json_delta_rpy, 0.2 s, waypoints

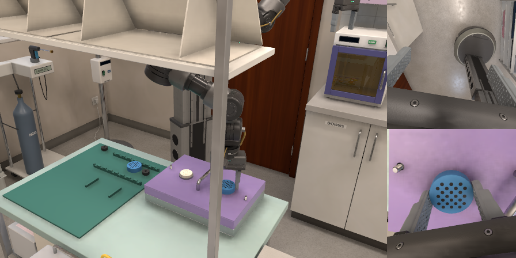R 571 -320 90, 0 1 -100, -58 -81 -1, 57. L 398 412 511, 0 0 -100, 0 -100 0, 110. Base. Camera 1314 -957 760, -75 50 -43, 55 83 1

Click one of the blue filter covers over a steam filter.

{"right": {"position": {"x": -0.9, "y": 0.1, "z": -4.1}, "rotation": {"roll": -0.5, "pitch": 0.0, "yaw": 0.0}, "grip": 0.43}, "left": {"position": {"x": 1.4, "y": -0.3, "z": -0.3}, "rotation": {"roll": 0.0, "pitch": 0.1, "yaw": 0.0}}, "base": {"forward": 0.1, "left": -0.1, "turn_left": 0.0}}
